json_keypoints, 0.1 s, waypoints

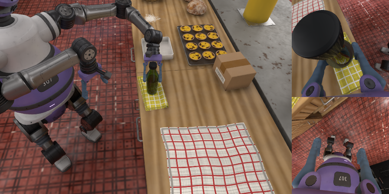R 437 88 174, 0 0 -100, 0 -100 0, 100. L 552 343 98, 46 -58 -67, -79 -62 0, 60. Camera 986 -233 871, -39 48 -79, 77 64 0
{"right": {"points": [436.6, 87.7, 293.7, 436.7, 147.7, 173.7, 436.6, 27.7, 173.7]}, "left": {"points": [497.1, 413.6, 178.0, 520.3, 318.6, 97.7, 583.6, 368.3, 97.5]}}

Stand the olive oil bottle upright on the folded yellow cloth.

{"right": {"points": [436.0, 87.9, 292.8, 436.2, 147.8, 172.8, 436.1, 27.8, 172.8]}, "left": {"points": [496.5, 413.0, 178.1, 505.2, 306.4, 97.3, 598.8, 380.7, 97.7]}}
